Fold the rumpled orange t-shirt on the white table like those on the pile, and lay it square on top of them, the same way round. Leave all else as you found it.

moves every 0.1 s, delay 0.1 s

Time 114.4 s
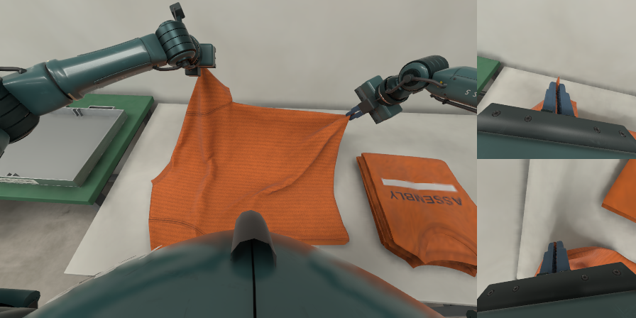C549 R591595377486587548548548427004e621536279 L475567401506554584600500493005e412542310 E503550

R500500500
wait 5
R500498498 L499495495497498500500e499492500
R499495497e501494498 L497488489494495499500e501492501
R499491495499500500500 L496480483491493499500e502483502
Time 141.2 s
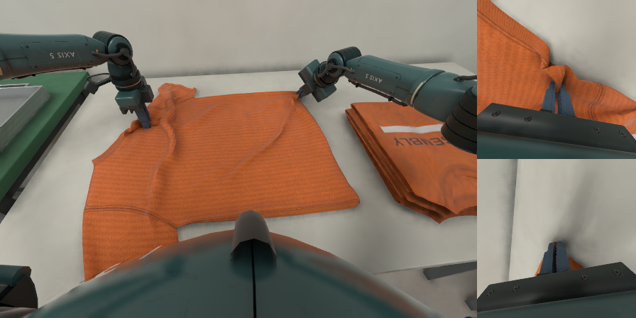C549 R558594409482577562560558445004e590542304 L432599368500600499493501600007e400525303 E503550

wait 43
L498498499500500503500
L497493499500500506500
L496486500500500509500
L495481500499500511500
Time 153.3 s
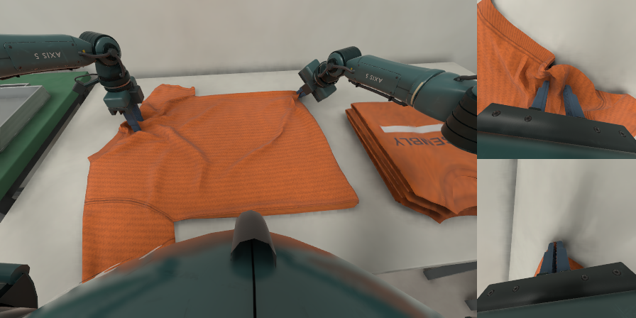C549 R558594409482577562560558445004e590542303 L426598367500600500493500600033e397524301 E503550

hold
hold
hold
hold
L500490500
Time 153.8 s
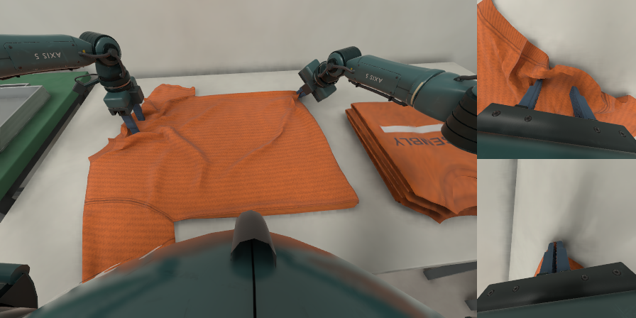C549 R558594409482577562560558445004e590542303 L426598367500600500493500600055e397524301 E503550

L499479500501500500500
L499468501502502500500
L499465501502504500500
L501472504503509502500
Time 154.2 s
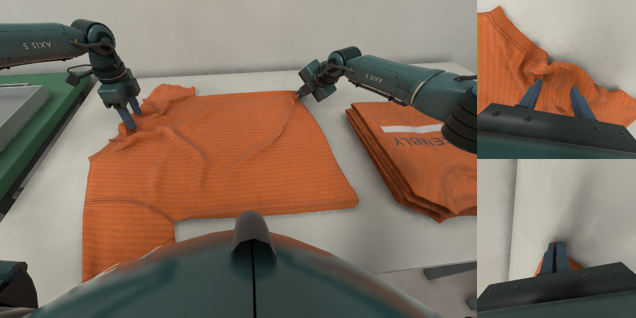C549 R558594409482577562560558445004e590542303 L425591367500600501494499600055e396521299 E503550

L501483507505514504500
L501488511506516504500
L502489514506516504500
L503490517506516504500
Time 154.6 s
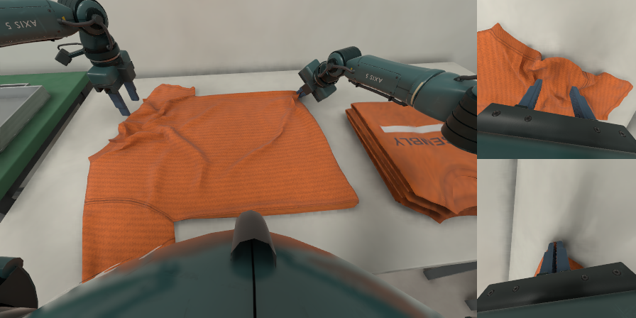C549 R558594409482577562560558445004e590542303 L426582370497600508511493599055e396517298 E503550

L504491519506517504500
L504493520506516504500
L505494522506516504500
L505494523507516504500e510497507
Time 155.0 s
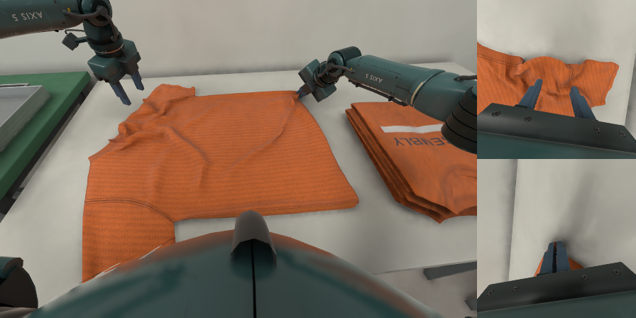C549 R558594409482577562560558445004e590542303 L427578377494598517535486592055e399516300 E503550

L505495523507516504500
L505495524507516504500
L506497524506517504500
L506498523506517504500
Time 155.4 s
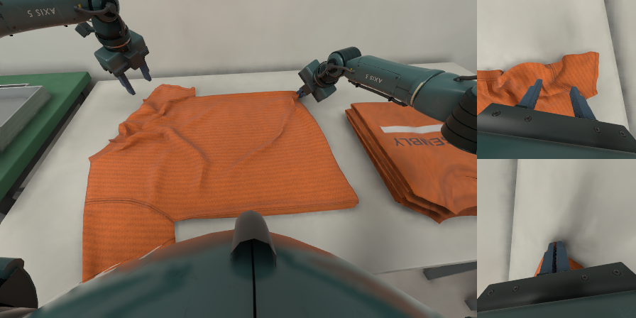C549 R558594409482577562560558445004e590542303 L429576386493596527555481582055e403516303 E503550

L505498521506516504500
L504499520507515505500
L505499520507514506503
L505500520507514508500
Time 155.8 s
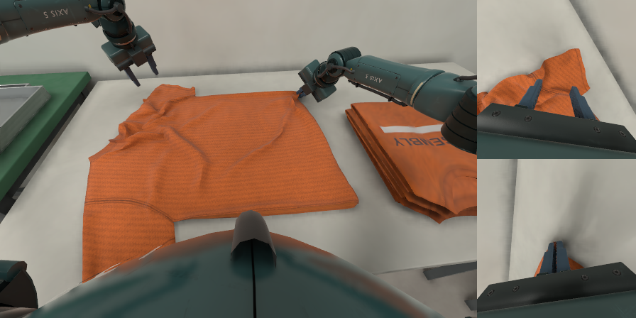C549 R558594409482577562560558445004e590542303 L432575396495593537576479562055e407518306 E503550

L504501519507514509500
L504502519508514509500
L504503519508513509500
L504504520507513509500
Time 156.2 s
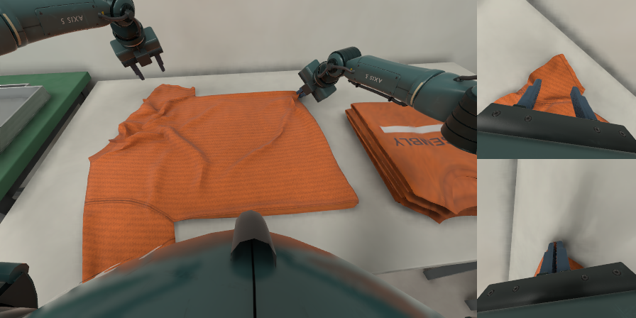C549 R558594409482577562560558445004e590542303 L434575405493587548589484542058e411520309 E503550

L505504520507513509500
L506505520508513509503
L505506519508513509500
L504505515506511507500
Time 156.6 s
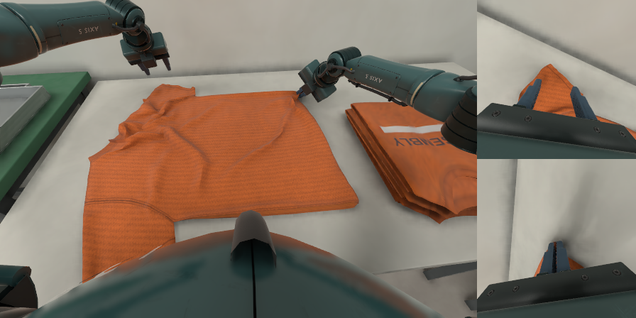C549 R558594409482577562560558445004e590542303 L436577413492581558597493523059e415523311 E503550

L503503510504507505500
L501502506502504502500
hold
L500500500500500500500
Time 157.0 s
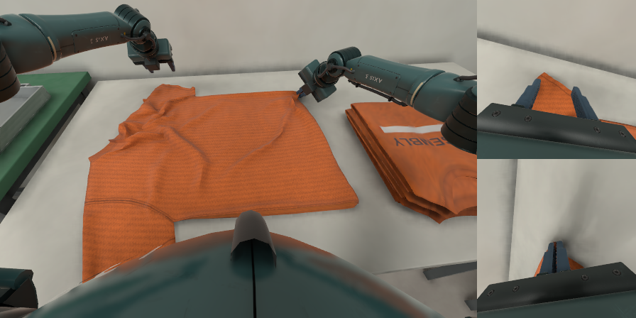C549 R558594409482577562560558445004e590542303 L437578418493577564599500511061e417526312 E503550

hold
hold
L496500494499500500500
L491500486497500500500
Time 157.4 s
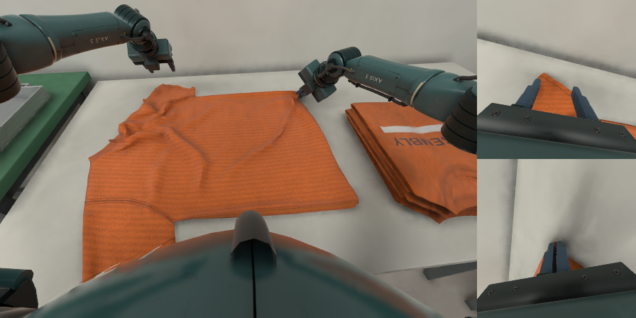C549 R558594409482577562560558445004e590542303 L437578418493577564599500511061e417526312 E503550

L486500478495500499500
L485501473493500499500
L483501470492500499500
L483501470493500499500e476490483
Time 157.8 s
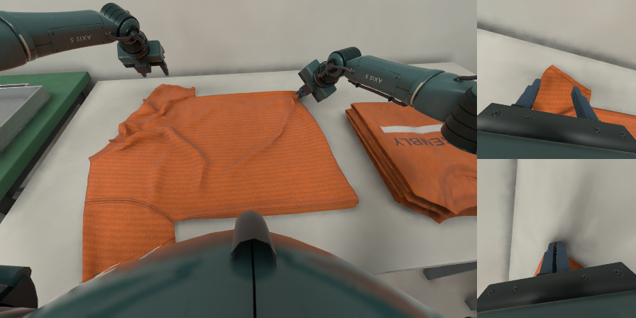C549 R558594409482577562560558445004e590542303 L432579410494581559599500511061e409523308 E503550

L482501470493500499500
L483501471493500499500
L487501476494500500500
L491501484495500500500
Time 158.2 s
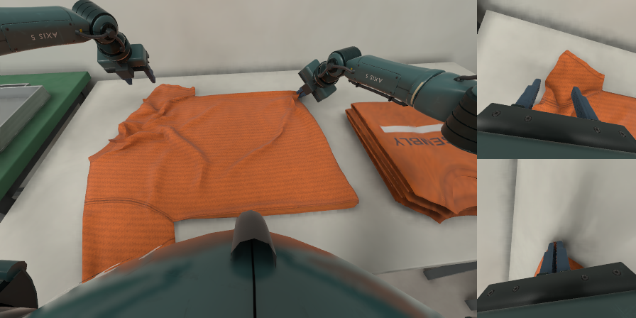C549 R558594409482577562560558445004e590542303 L426579398495586552599500511061e399520301 E503550

L495501492
L498500498
hold
hold
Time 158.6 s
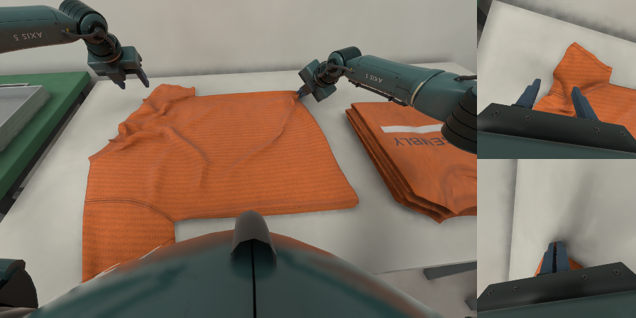C549 R558594409482577562560558445004e590542303 L422579393495588547599500511061e396519299 E503550

L501508501500500500497
L502518501500500500491
L502528502
L502532502
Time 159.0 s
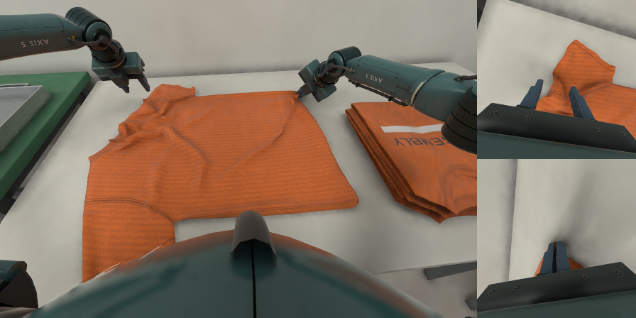C549 R558594409482577562560558445004e590542303 L423584393495588547599500511052e396521299 E503550

L502529501
L502520501
L501512501
L500508500500501500497
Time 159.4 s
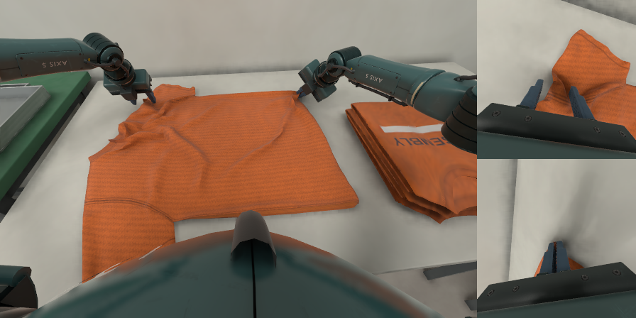C549 R558594409482577562560558445004e590542303 L423594393495588547599500511052e398525301 E503550

L500506500
L500505500
L500505500
L500505500
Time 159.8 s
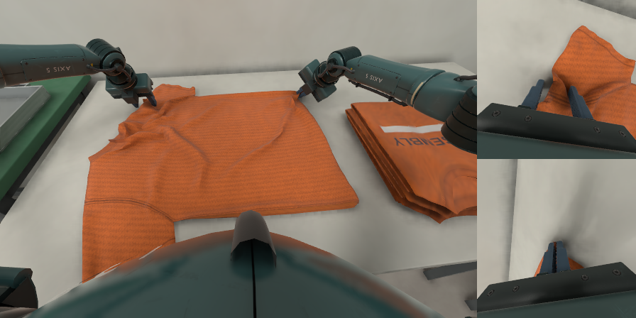C549 R558594409482577562560558445004e590542303 L423597393495588547600500510049e398527302 E503550

hold
L500502500
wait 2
L500502500500500500481
hold
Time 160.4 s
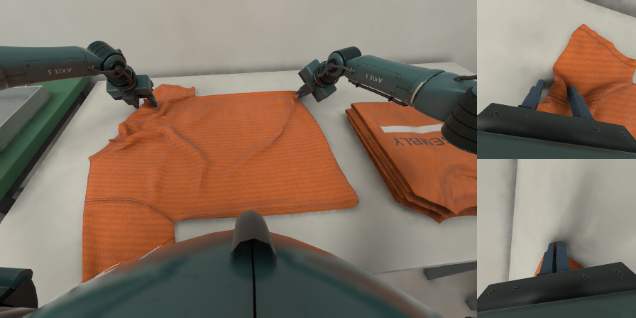C549 R558594409482577562560558445004e590542303 L423598394495588547599500510049e398527302 E503550

hold
hold
hold
hold
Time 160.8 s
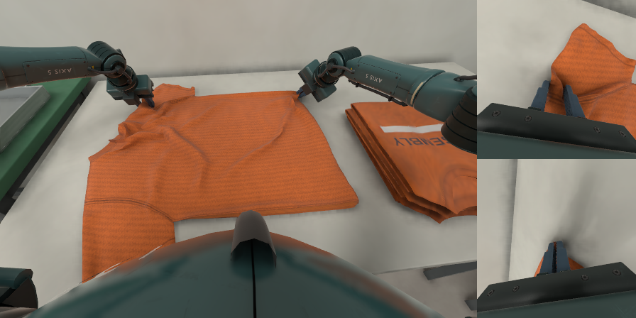C549 R558594409482577562560558445004e590542303 L424598394496588547600500510030e398527302 E503550

L499502500499500500490
L499502500499500500490
L499502500500500500490
L499502499500499501490
L499502499500499501490
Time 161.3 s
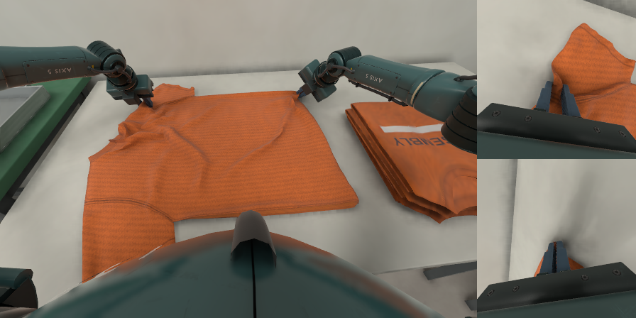C549 R558594409482577562560558445004e590542303 L424598394496588547600499510020e398527302 E503550

hold
L499502500499500500503
L499502500499500500495
L500502500500500500494
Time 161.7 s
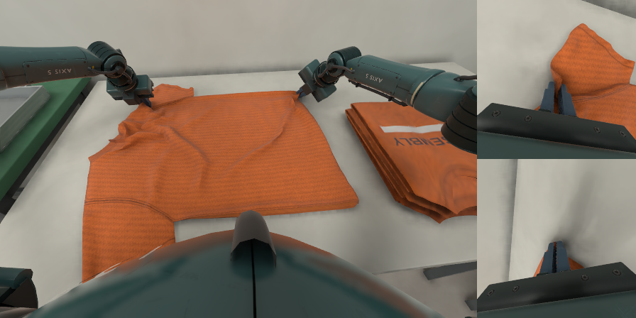C549 R558594409482577562560558445004e590542303 L424598394495588547599500511010e398527302 E503550

hold
hold
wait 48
R500493498 L499493498
R500484496 L499483496501500500500
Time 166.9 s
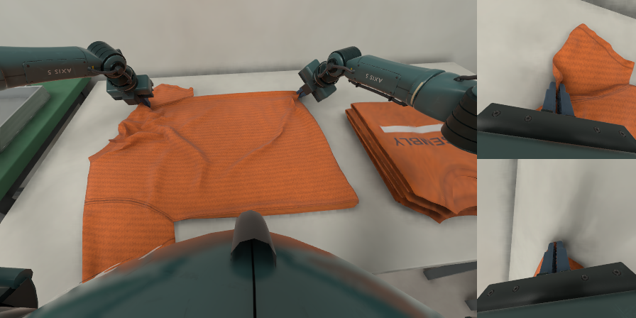C549 R558594409482577562560558445004e590542303 L423598394495588547599500511005e398527302 E503550

R500474493499500500500 L499470493503501500500e490484489
R500469490 L499463490504500501500e488480485
R500467489498500500500 L499461489505500501500e487482484
R500467488 L499462488504500501500
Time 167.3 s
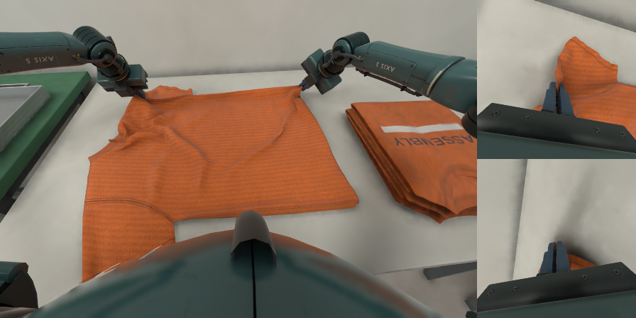C549 R558584406482577561560558445004e594536302 L423587391495586550599500510005e394521297 E503550

R500466487499500500500 L498462486504500501500
R500467485499500500500 L499462485504500501500
R500466484 L499462483504501500500
R499466482 L499464482504502500500
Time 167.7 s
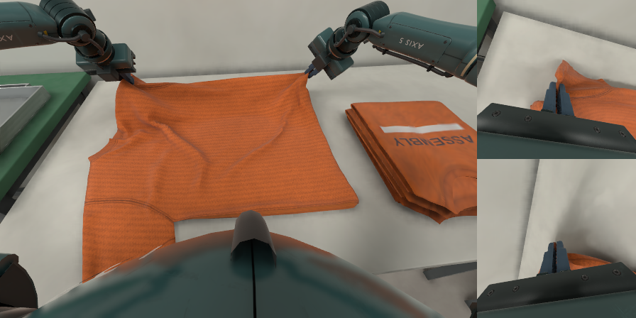C549 R558572401482578560560556444004e599528298 L423573386494583555599500510005e388516290 E503550

R500466480499500501500 L499465480504503500500
R500466479 L500466479504504501500e488493478
R500466478 L499467477503503501500
R500467476500499501500e512484487 L499468475503503500500
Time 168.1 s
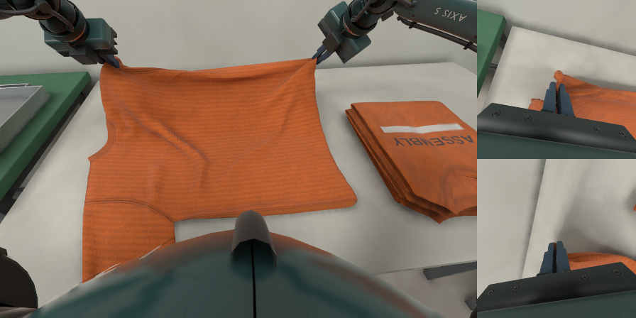C549 R558556391482579559560556443004e604521294 L422556377496579561600500506005e382513281 E503550

R500466475500499502500e513482484 L500468475504503500500
R500467474e512485485 L500469474504503500500
R500468474499500501500e510487486 L500470474503503500500
R500467473499500501500 L499469474503503500500
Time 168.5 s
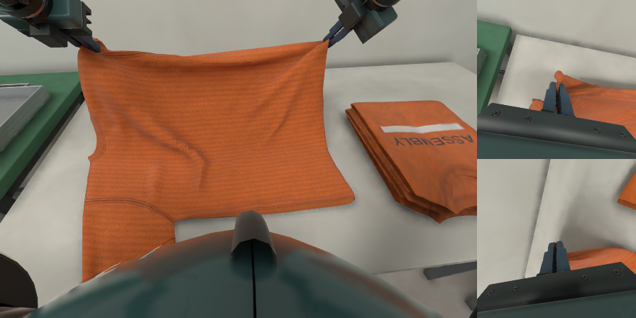C549 R557542381480579559559557443004e609515287 L422542366499575566600500502005e377513272 E503550

R500466473499499501500 L499470474503503501500
R500467474500499501500 L500470474503503501500
R500468475500500502500 L500470474503503500500
R500467474500500502500 L500470474503503500500
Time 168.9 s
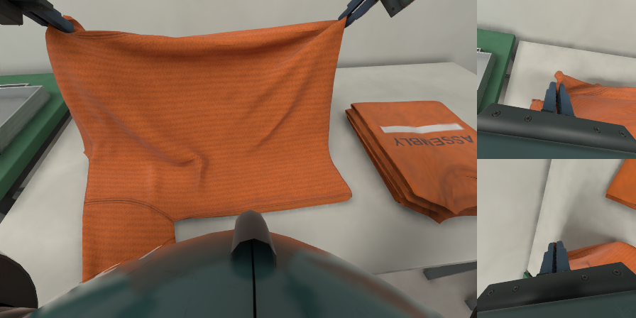C549 R557530370479579558559557443004e613510281 L422531356501573569600500498005e374515265 E503550

R500467474500499502500 L500470474503503500500
R500467474 L500470473503503500500
R501468474500500502500 L501470473503503500500
R501468474500500502500 L500470473503503500500
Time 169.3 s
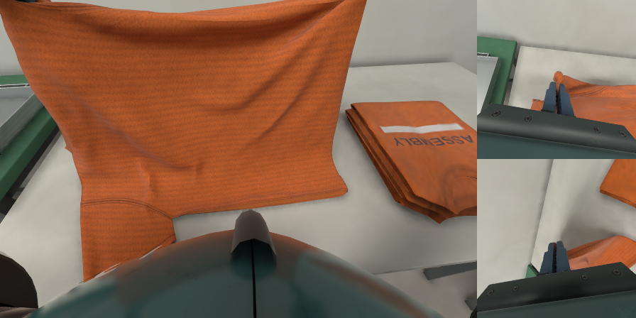C549 R557516359476578558558559444004e615506276 L422518345505569572600500493005e372516260 E503550

R501468473500499502500e502487487 L500470473503503500500
R500468473 L501470473503503500500
R500468473500500502500 L501471473503503499500e500499498
R500469474500500502500 L501472473503503500500
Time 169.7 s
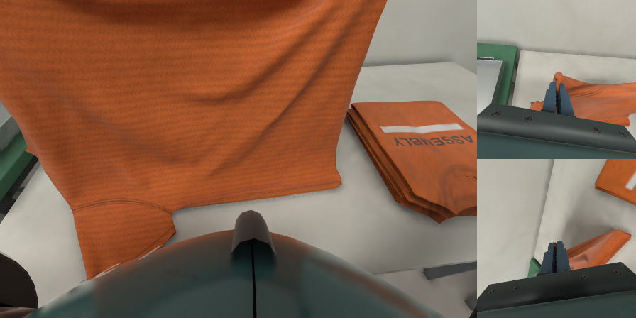C549 R557501346474577558557561444004e616501271 L422503332509565575599500488005e371515256 E503550

R501476479 L500479479502502500500
R500482485500499501500 L500484485502502500500
R500492493 L500492493
R500497498
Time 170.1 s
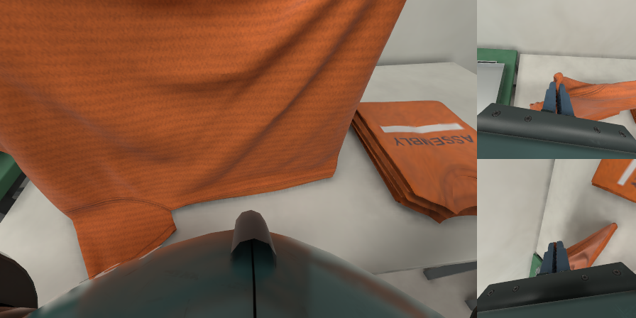C549 R557490337472577558556562445004e616497268 L423494323512562578599500484005e371514256 E503550

hold
hold
L500500500
R500496500e500495498 L500496500e500496500
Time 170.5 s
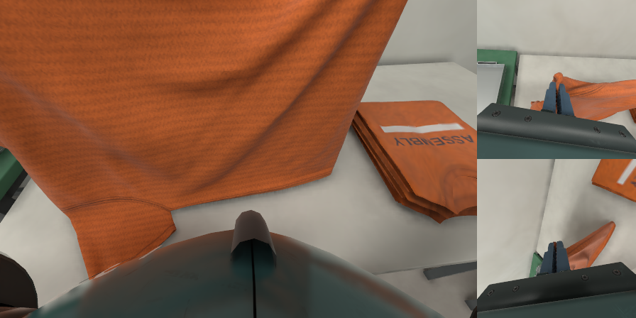C549 R557489336472577557556562445004e616497267 L423493322512562578599500484005e371514255 E503550

R500490500e500489498 L500490500e500490500
R500484500e501484499 L500484500e500484500
R500480500e500480500 L500479500e500479501
R500475500e499477501 L500475500e501476501
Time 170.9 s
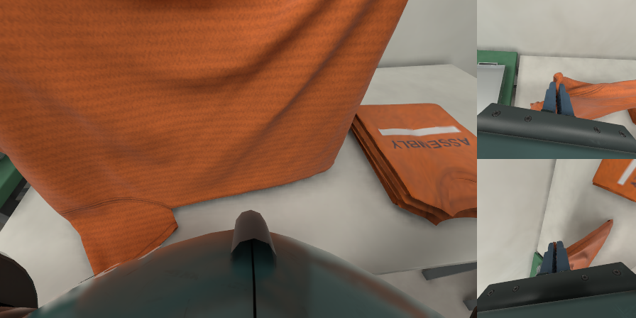C549 R557489336472577557556562445004e616495267 L423492322512562578599500484005e371513256 E503550

R500474500e498476501 L500474499e501475501
R500475500e499477500 L500475499e501476501
R500477500e499478500 L500477500e501478501
R500479500e500480500 L500480501e500479500
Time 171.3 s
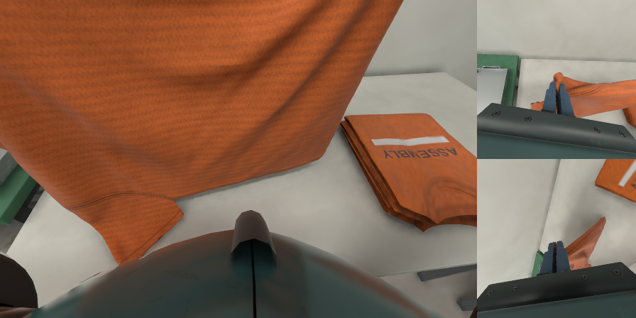C549 R557488336472577557556562445004e615496267 L423491322512562578599500484005e372513256 E503550

R500480500e501480500 L500480500e500480500
R501479500e501479500 L500479500e500479500
R501479500e500479500 L500479500e500478500
R500480500e501479499 L500479500e500479499
